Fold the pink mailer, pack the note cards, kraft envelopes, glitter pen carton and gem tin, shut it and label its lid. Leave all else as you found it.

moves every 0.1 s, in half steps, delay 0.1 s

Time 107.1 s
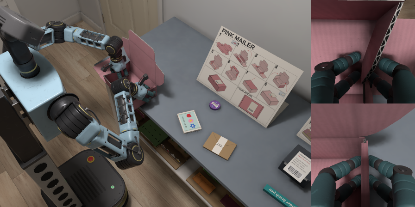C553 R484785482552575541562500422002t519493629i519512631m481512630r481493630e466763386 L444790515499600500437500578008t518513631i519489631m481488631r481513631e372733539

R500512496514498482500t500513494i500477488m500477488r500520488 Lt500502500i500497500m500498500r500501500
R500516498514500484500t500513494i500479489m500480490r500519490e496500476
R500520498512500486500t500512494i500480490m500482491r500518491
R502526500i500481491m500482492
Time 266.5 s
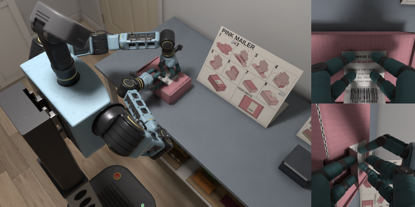C553 R496768493564542565529409531018t518480630i519514631m481515631r481480630e494744388 L509772505505600504571500430024t519520631i519480631m481480631r481519631e430717498

R496496492500458500500
R494496488500454500500t500499500i500506500m500506500 Lr500508502
R492498486500458500500t500498500i500508500m500507500r500499500
R488498482500466500500 Lr500509502
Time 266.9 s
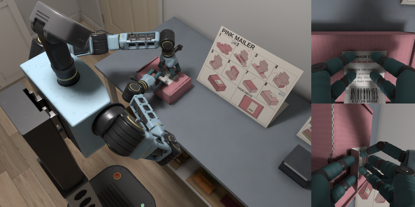C553 R495767491546542578520409537023t518479631i519518631m481519631r481479631e504743380 L509772505505600504571500430024t519520631i519480631m481480631r481520631e430717499

R488498486
hold
Lm500496501
hold
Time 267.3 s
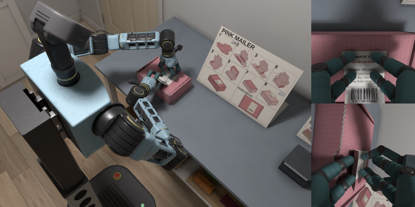C553 R493767490538542582517409539028t518478631i519522631m481522631r481478631e507742377 L509772505505600504571500430024t519520631i519480631m481480631r481520631e430717499

L500500500500500500500r500509502
hold
hold
Lm500497501
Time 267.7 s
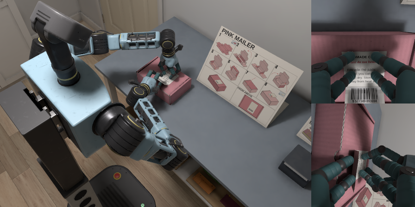C553 R493767490538542582517409539028t518478631i519522631m481522631r481478631e507742377 L509772505504600504571500429024t519520631i519480631m481479631r481523632e430717499

hold
Lr500504501
R494498490 L498508498m500499501
R486496480 L498514496502498498500r500502500
R475496468502502502500 L498516496504498498500m500500501r500501500
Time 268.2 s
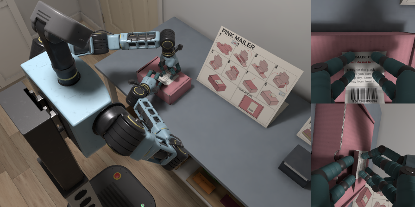C553 R493767490538542582517409539028t518478631i519522631m481522631r481478631e507742376 L509772505505600504571500429024t519520631i519480631m481478632r481524632e430717499

R463498461502508502500 L498518496m500501500
R467500465500510502500 L498518496502500500500r500499500
R478500480500508500500 Lm500502500
Lm500503500r500499501
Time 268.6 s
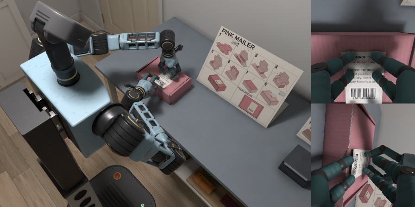C553 R488766484540542581519409538028t518478631i519522631m481522631r481478631e505744374 L509772505505600505571500430024t519520631i519480631m481477631r481523631e430717498

Lm500504500r500499501
Lm500505500r500498501
hold
R502506492 L496516500m500506500r500497501
R504526472500502500500 Lm500507500
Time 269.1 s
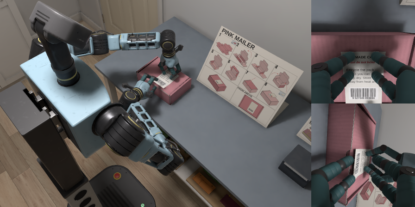C553 R487766483542542580520409537028t518478631i519522631m481522631r481478631e504745374 L509772504505600505571500430024t519520631i519480631m481476631r481523631e430717498

R509546452500504500500 L496514500m500508499r500497500
R513562442500506500500 L500514500m500508499r500496500
R517570448500506500500 L502512502m500508499r500495500
R524572476500506500500 L504512504
